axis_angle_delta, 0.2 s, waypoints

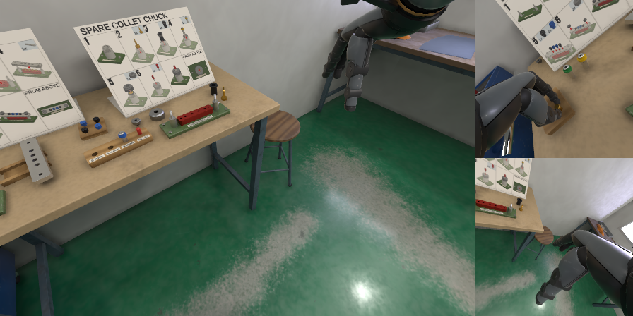R 498 -160 270, 0 0 -100, 100 0 0, 96, tips 17 -13 122, 29 106 123, 6 107 125, -18 107 121. L 295 832 42, 2 1 -100, -76 -65 -2, 1, tips 16 -33 123, 24 -57 125, 6 -44 70, -13 -40 62. Base. Camera 130 5 454, 69 5 -73, 7 -100 0

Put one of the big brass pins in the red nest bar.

right position: 0.0 0.0 0.0
left position: 0.0 0.0 2.0; gripper: 0.0; thumb: 0.1 -0.6 -0.1; index: -0.1 0.6 -0.3; middle: 0.0 0.0 -0.1; ring: 0.0 0.0 -0.1
base: 0.0 0.0 0.0
